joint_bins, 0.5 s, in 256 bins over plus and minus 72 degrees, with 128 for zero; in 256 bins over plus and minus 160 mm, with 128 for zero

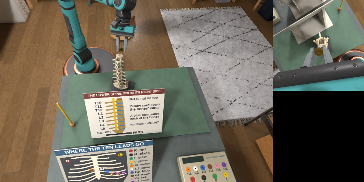R joints -85 -2 83 -22 86 -122, 194 601 383, 38 19 -90, 44 -90 0, 25. Base. Camera 672 1024 989, -45 -29 -84, -60 80 4

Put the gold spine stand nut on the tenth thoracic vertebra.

129 127 129 128 127 127 47 128 128 128
